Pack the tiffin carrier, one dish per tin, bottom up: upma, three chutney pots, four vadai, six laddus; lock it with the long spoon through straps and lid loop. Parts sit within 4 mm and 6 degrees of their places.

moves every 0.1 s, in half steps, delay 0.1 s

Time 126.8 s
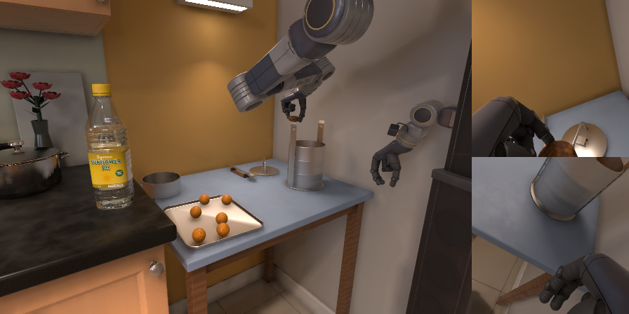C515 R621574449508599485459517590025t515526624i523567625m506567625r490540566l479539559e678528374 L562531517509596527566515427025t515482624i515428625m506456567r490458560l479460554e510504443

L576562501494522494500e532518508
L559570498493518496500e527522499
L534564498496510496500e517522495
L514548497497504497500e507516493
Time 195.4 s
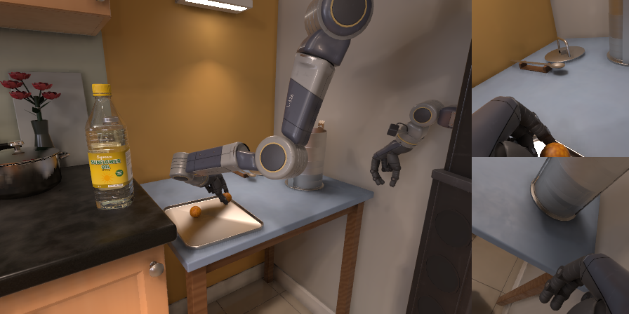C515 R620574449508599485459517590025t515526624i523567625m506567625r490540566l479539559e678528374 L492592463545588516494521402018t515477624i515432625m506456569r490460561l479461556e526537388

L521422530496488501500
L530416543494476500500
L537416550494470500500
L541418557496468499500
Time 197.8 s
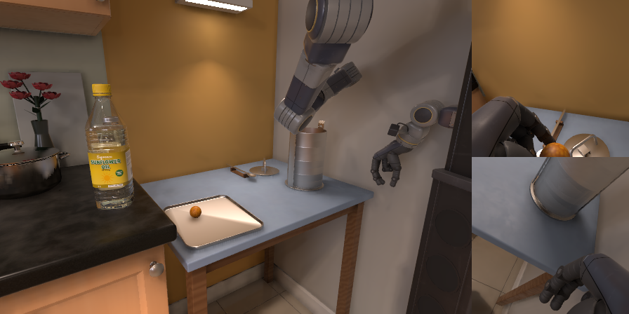C515 R621574449508599485459517589025t515526624i523567625m506567625r490540566l479539559e678528374 L571531523493588546595520475018t515477624i515432626m507456567r490458559l478460554e545519445

L504524499t500495499
Li500505499
L497498497500500500500m500500501l501500501
Lr500500501
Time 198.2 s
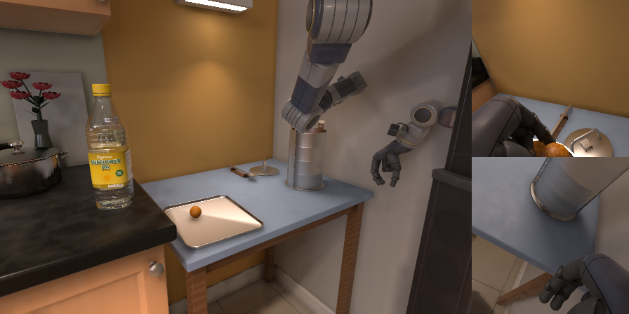C515 R621574449508599485459517589025t515526624i523567625m506567625r490540566l479539559e678528374 L573536523489588546596521483018t515477624i515432626m507456567r490458559l478460554e549519445

L499502499
L497522497
L496544496
L496552496
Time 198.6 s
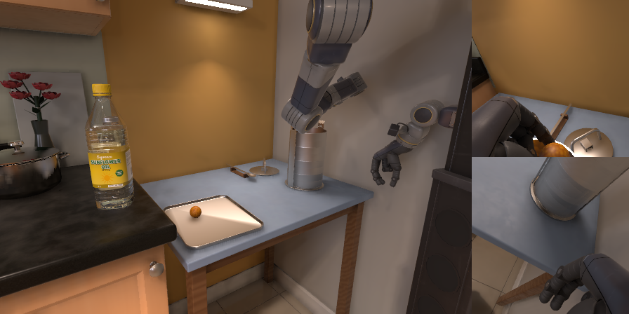C515 R621574449507599485459517589025t515526624i523567625m506567625r490540566l479539559e678528374 L573538523489588546596521483018t515477624i515432626m507456568r490458560l479460555e549520445

L499550496501500499500
L499540496
L500524497
L500512497
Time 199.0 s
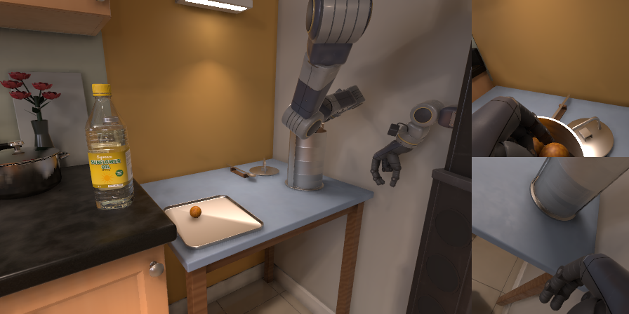C515 R621574449507599485459517590025t515526624i523567625m506567625r490540566l479539559e678528374 L572549523489588547596521483018t515477624i515432626m507456568r490458560l479460555e549523441

hold
L499498499
hold
hold
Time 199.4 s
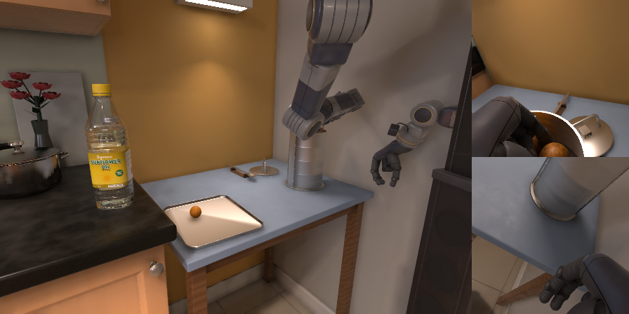C515 R621574449507599485459517590025t515526624i523567625m506567625r490540566l479539559e678528374 L572551523489588547596521483018t515477624i515432626m507456568r490458560l479460555e549524440

hold
L497498497
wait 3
L497498497t500498500i500503500
Lt500501500i500501500
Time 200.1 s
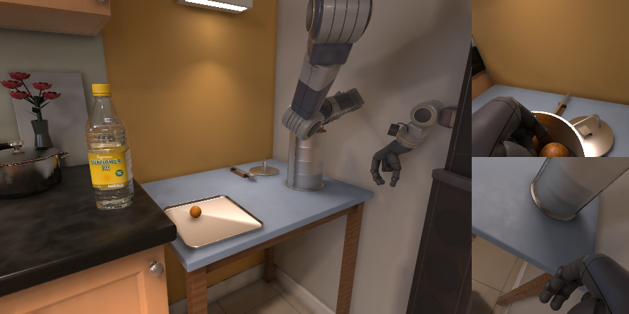C515 R621574449507599485459517589025t515526624i523567625m506567625r490540566l479539559e678528374 L572551523489588547596521483018t515477624i515432626m507456568r490458560l479460555e549524440

Lt500502500i500499500
L499494499t500503500i500497500
L500474497t500503500i500496500e496490513
L497450497500498500500t500507500i500490500m500500502r500500501l500500501
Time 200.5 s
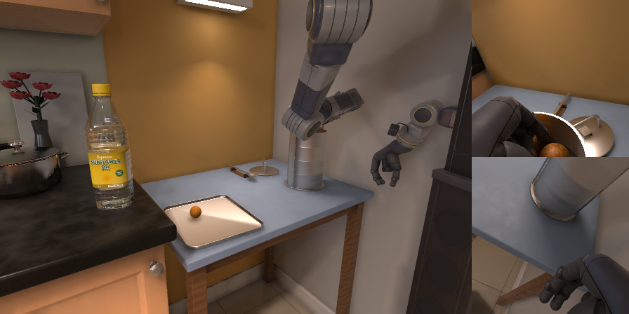C515 R621574449507599485459517589025t515526624i523567625m506567625r490540566l479539559e678528374 L572550523489588547596521483021t515479624i515431626m507456568r490458560l479460555e549524440

L494436497r500501503l500500502
L486432497501498501500t500504500m500500505r500502503l500500503
L458442496501498504500r500501503l500500502
L428456494501498504500m500500504r500500502l500500502
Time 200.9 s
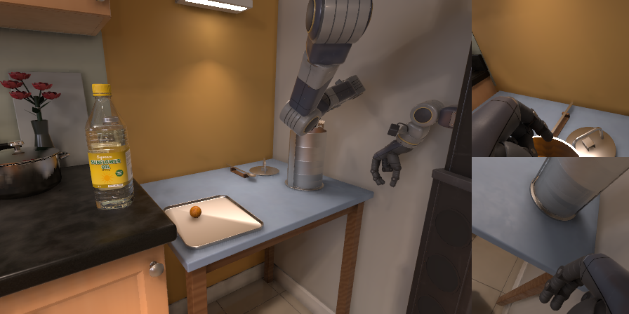C515 R621574449507599485459517589025t515526624i523567625m506567625r490540566l479539559e678528374 L570538523489588547596521484032t515485624i515421626m507456570r490459563l478460557e547521444

L405476491503498506500r500500502
L393490487501496507500e438516468
L390500478501496507500l500501501e439522456
L392504468503496506500r500500501e446528441
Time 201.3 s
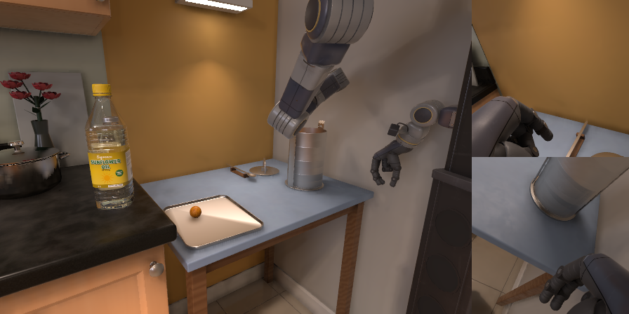C515 R621574449507599485459517589025t515526624i523567625m506567625r490540566l479539559e678528374 L551531521484587547596525486032t515486624i515421626m507456574r490460565l478460558e536523439

L398508457501496504500l501501501e456532431
L402506447499494504500e467530429
L406508440496486501500e479524437
L411508436493480498500e485518450
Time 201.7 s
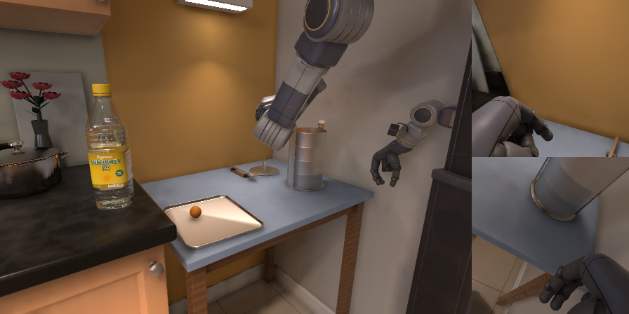C515 R621574449507599485459517589025t515526624i523567625m506567625r490540566l479539559e678528374 L528533513480586547595529489032t515486624i515421626m507456574r490460566l479461560e526529425

L414508433490476498500
L415508429490476498500
L418510426489476497500
L421514424490476496500
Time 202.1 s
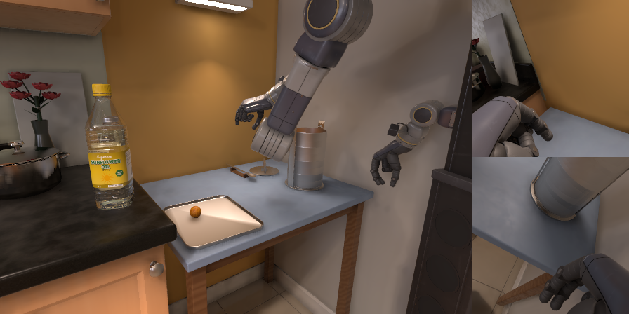C515 R621574449508599485459517589025t515526624i523567625m506567625r490540566l479539559e678528374 L508535498474589538596527503032t515486624i515421626m507456574r490460566l479461560e524533414

L425520422489478494500e505512453
L428524419489478494500e508512453
L432532418490478493500
L438538418490478493500
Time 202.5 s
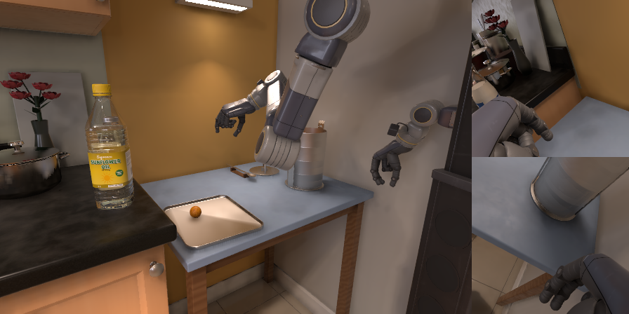C515 R621574449508599485459517589025t515526624i523567625m506567625r490540566l479539559e678528374 L491540481473593526596523517032t515486624i515421626m507456574r490460566l479461560e526537404

L445546417490478493500
L452554416490478490500
L461560416490478490500
L466566419490480490500
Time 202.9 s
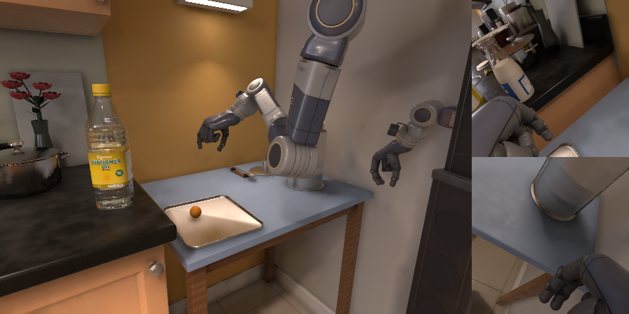C515 R620574449508599485459517589025t515526624i523567625m506567625r490540566l479539559e678528374 L478550462476596515593518531032t515486624i515421626m507456574r490460566l479461560e534540395

L472574425492480489500
L474582430493478490500
L478588443493478490500
L482590456495480489500
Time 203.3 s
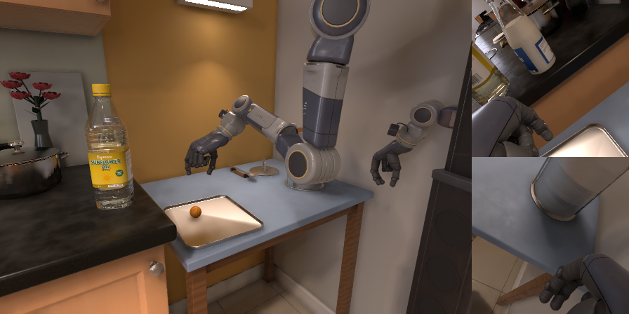C515 R621574449508599485459517590025t515526624i523567625m506567625r490540566l479539559e678528374 L472567446483598505588513545032t515486624i515421626m507456574r490460566l479461560e544541390

L488576473495484491500
L496554487497488494500
L500526494
L501506499499498499500
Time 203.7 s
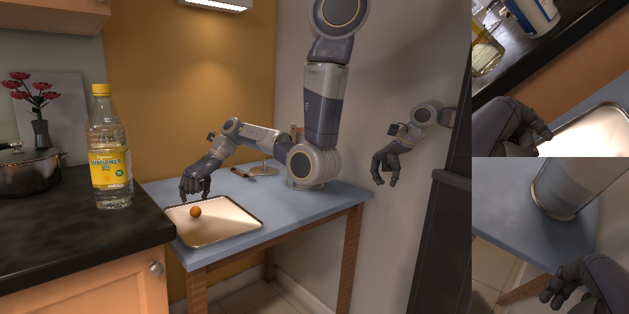C515 R620574449508599485459517590025t515526624i523567625m506567625r490540566l479539559e678528374 L469583439489599500583509555032t515486624i515421626m507456574r490460566l479461560e544541390

hold
hold
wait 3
L503500500
hold
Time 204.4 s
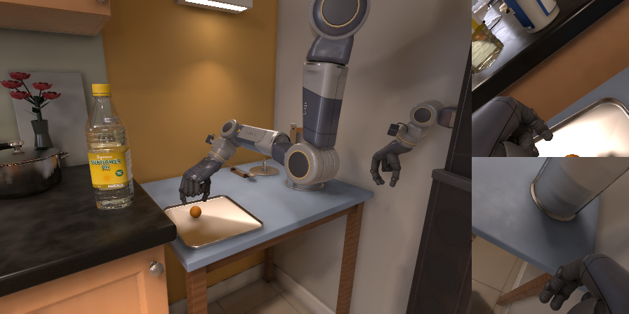C515 R620574449508599485459517589025t515526624i523567625m506567625r490540566l479539559e678528374 L469584439490600499582509556032t515486624i515421626m507456574r490460566l479461560e543541391

hold
hold
L501524501501502501500t500495500i500507499
L503546503
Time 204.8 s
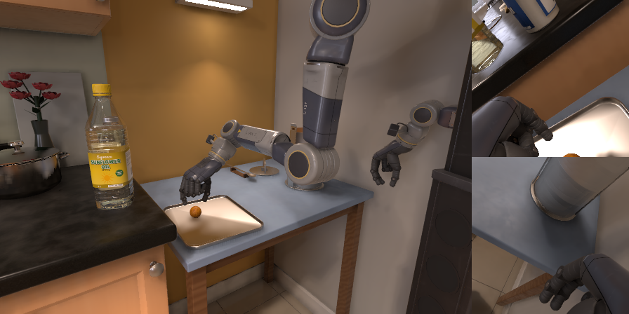C515 R621574449508599485459517590025t515526624i523567625m506567625r490540566l479539559e678528374 L469585439490599499583509556032t515486624i515421626m507456574r490460566l479461560e543541391

L501546501t500495500
L500532500t500496500i500505500
L500516500t500496500
L501504499t500496500i500504500
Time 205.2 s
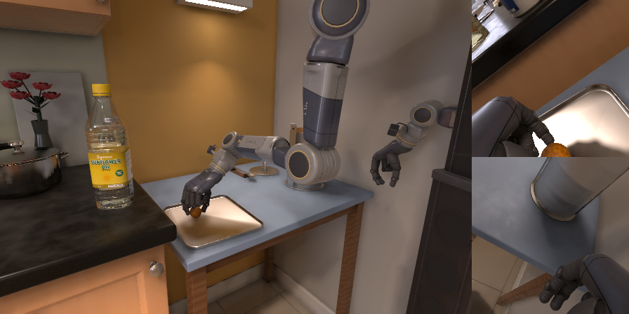C515 R620574449508599485459517590025t515526624i523567625m506567625r490540566l479539559e678528374 L469594440489599500583509555022t515480624i515429625m507456574r490460566l479461560e543541391

Lt500496500i500505500
Lt500498500i500502500
Lt500495499i501505499m500500498r500500497l500500498
L501500499m500500497l500500497
Lt500493499i501507499m500500497r500500497
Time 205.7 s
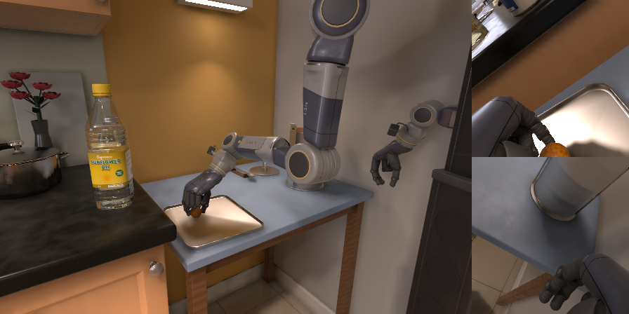C515 R621574449508599485459517590025t515526624i523567625m506567625r490540566l479539559e678528374 L469594440489599500583509555019t515478624i515431625m507456573r490460565l479461559e543541391

L501498499m500500497r500500497l501500497
L501484499m500500497r500500497
L503468500500502500500t501494499m500500497l500499498
L511450509499510504500
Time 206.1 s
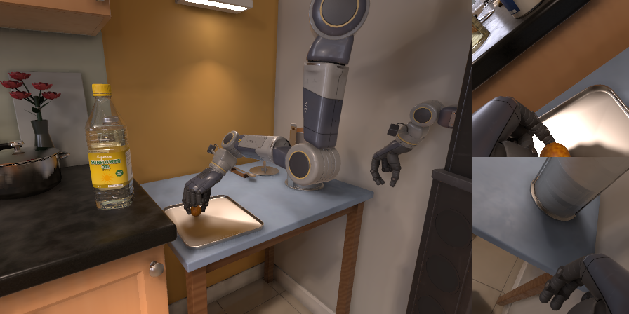C515 R620574449508599485459517590025t515526624i523567625m506567625r490540566l479539559e678528374 L470592440489599500583509555018t515477624i515431626m507456569r490460561l479461555e543541391

L522434520497520506500m500500498r500499499l500499499
L537426539496530507500
L551426553496534510500
L560432562496536510500r500499499l500500499
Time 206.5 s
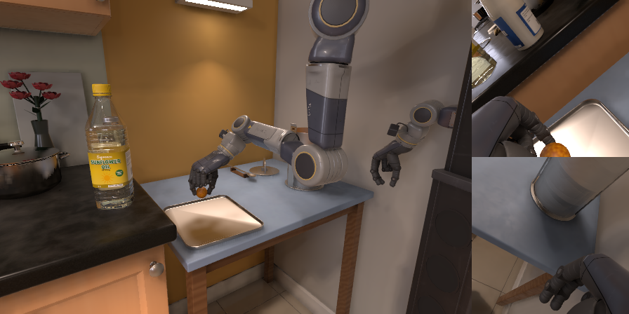C515 R621574449508599485459517590025t515526624i523567625m506567625r490540566l479539559e678528374 L475578446485599500591514539018t515477624i515431626m507456567r490460560l479460554e547541390

L561436566498538510500
L564440566498538510500
L568442565500536508500e477498505
L570444564500536506500
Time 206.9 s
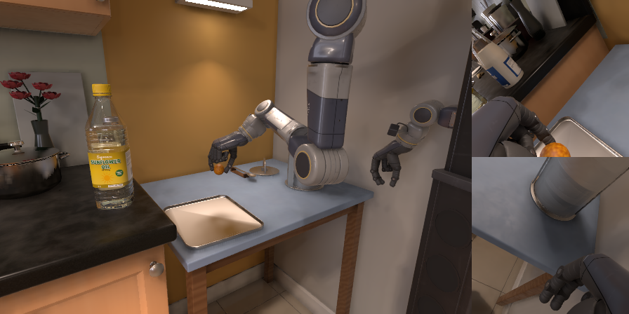C515 R621574449508599485459517590025t515526624i523567625m506567625r490540566l479539559e678528374 L489564461478597503597522512018t515477624i515431626m507456567r490459559l478460553e547541389

L568444559500536506500
L572444561500538506500
L574444559501538504500
L574444559501538501500
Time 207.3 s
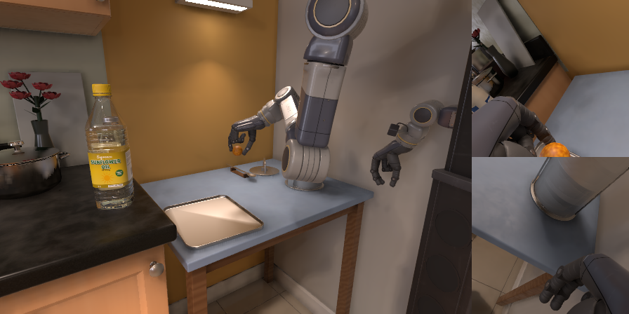C515 R621574449508599485459517590025t515526624i523567625m506567625r490540566l479539559e678528374 L505552475475596509595527485018t515477624i515431626m507456567r490459559l478460553e540541393

L574444557501538501500
L574444557501538501500e451480561
L575444555500538500500
L575444555500538497500
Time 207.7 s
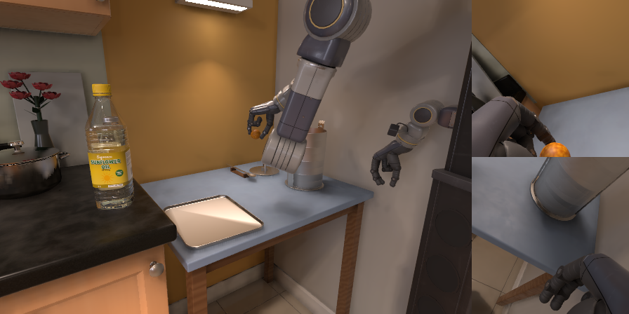C515 R621574449508599485459517590025t515526624i523567625m506567625r490540566l479539559e678528374 L521540489477596517587528459018t515477624i515431626m507456567r490459559l478460553e530538404

L577446554499538496500
L580448554499538496500
L580450554499538496500
L581454552496536496500e497456575
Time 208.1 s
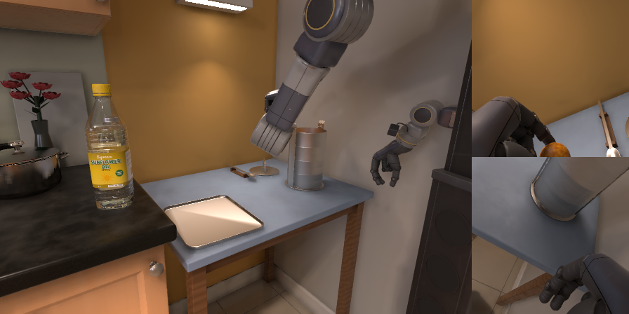C515 R621574449508599485459517590025t515526624i523567625m506567625r490540566l479539559e678528374 L539528501485597521572525435018t515477624i515431626m507456567r490459559l478460553e525531421

L584458552494536494500e504454574
L588466551494530494500e520458570
L594478546494522494500e533462566
L596500536494512494500e543470553
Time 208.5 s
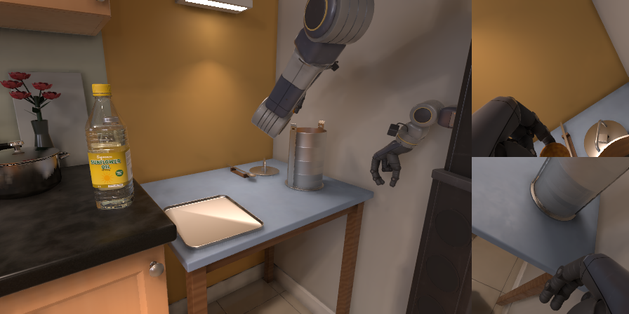C515 R621574449508599485459517590025t515526624i523567625m506567625r490540566l479539559e678528374 L558520513493598519555520419018t515477624i515431626m507456567r490459559l478460553e527521437

L594522526493504493500e552480536
L587546516492500494500e549494519
L572562508493500496500
L545562504494500494500
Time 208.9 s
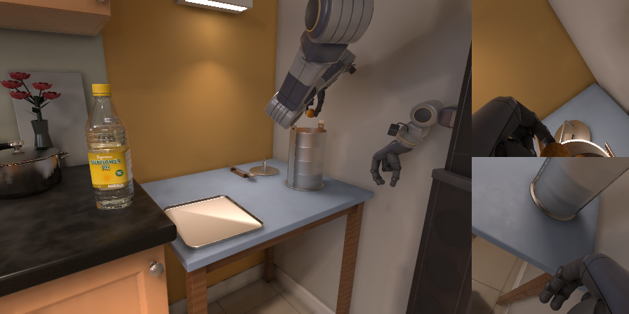C515 R621574449508599485459517590025t515526624i523567625m506567625r490540566l479539559e678528374 L578527518498599513553512416018t515477624i515431626m507456567r490459559l478460553e537516446

L520548500496500496500
L504526499
L500508497
hold
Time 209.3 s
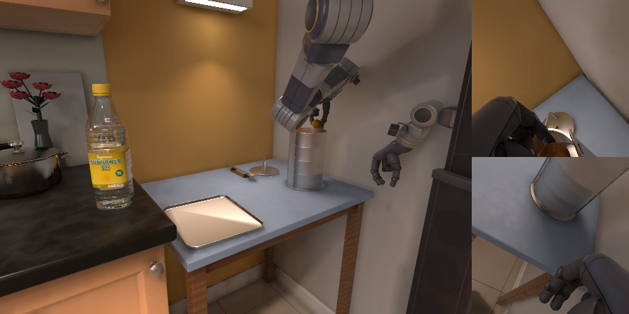C515 R621574449508599485459517589025t515526624i523567625m506567625r490540566l479539559e678528374 L583536519500599510553509416018t515477624i515431626m507456567r490459559l478460553e541519445

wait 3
L497498497
hold
hold
L500498497
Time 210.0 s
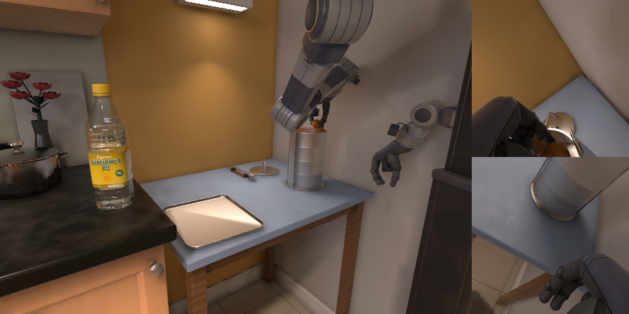C515 R621574449508599485459517590025t515526624i523567625m506567625r490540566l479539559e678528374 L583536518500599510553509416018t515477624i515431626m507456567r490459559l478460553e541519445

hold
L500502497
L499522499
L497542500
L500552500
L499550499
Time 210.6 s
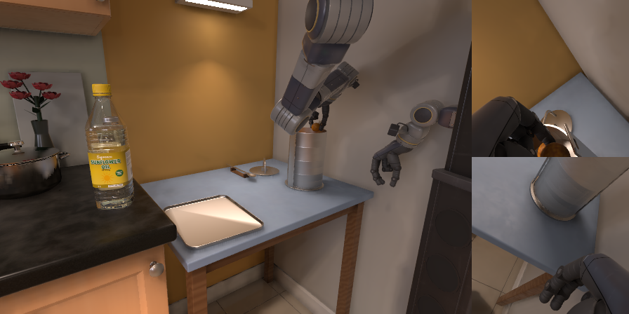C515 R621574449507599485459517590025t515526624i523567625m506567625r490540566l479539559e678528374 L583541519500599510553509415018t515477624i515431626m507456567r490459559l478460553e541521443

L500540497
L499524499
L500512497
L500502497
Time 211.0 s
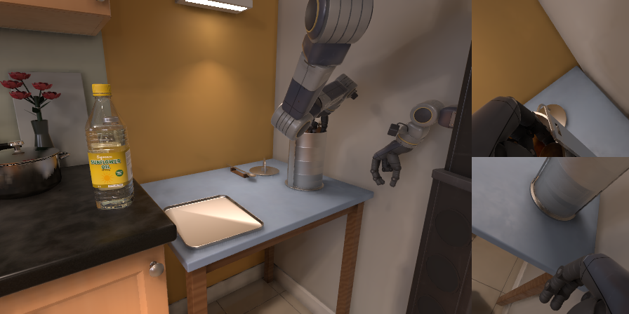C515 R621574449508599485459517590025t515526624i523567625m506567625r490540566l479539559e678528374 L583550519500599510553509415018t515477624i515431626m507456567r490459559l478460553e541524440

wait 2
Lt500497499i500503499
Lt501500500i500501500
Lt500502500i500498500
L500494497t500503500i500497500
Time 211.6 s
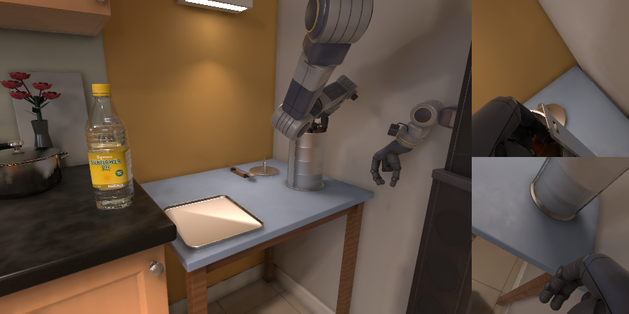C515 R621574449508599485459517589025t515526624i523567625m506567625r490540566l479539559e678528374 L583550519500599510553509416019t515478624i515431625m507456567r490459559l478460553e541524439

L500474497t499504500i500496500e496488513
L500452497500502500500t500507500i500492500m500500502r500500502l500500502
L497442497500506500500t500506500i500492500m500500504r500500503l500501504
L497442497501512501500t500504500m500500506r500500503
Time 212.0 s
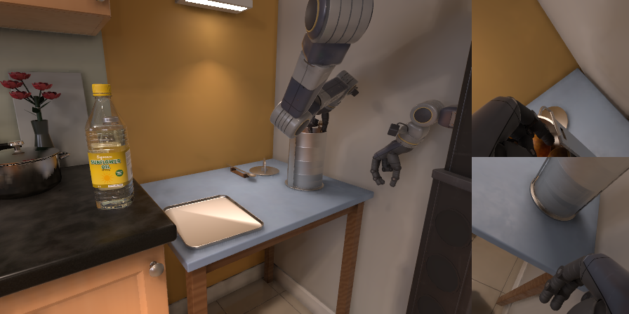C515 R621574449507599485459517590025t515526624i523567625m506567625r490540566l479539559e678528374 L583545519500599511552509415026t515482624i515426626m507456567r490459560l478460554e540522441

L490442496503524503500i500498500r500500503l501501504
L482442493504534504500m499500503l501500502
L470446490506536503500r500500502
L461454485504536501500m500500501r500500502l500500501e449500482
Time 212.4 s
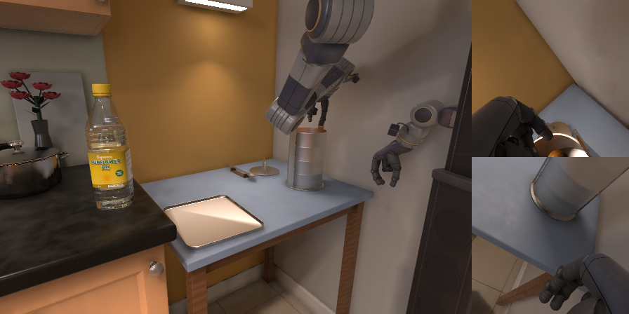C515 R621574449507599485459517589025t515526624i523567625m506567625r490540566l479539559e678528374 L581532518500599512537512408032t515486624i515421626m507456573r490459564l479461558e536520442

L454464484503538503500m500500501
L449470482504538501500r500501501
L444482479504538501500r500501501
L441490479503538503500
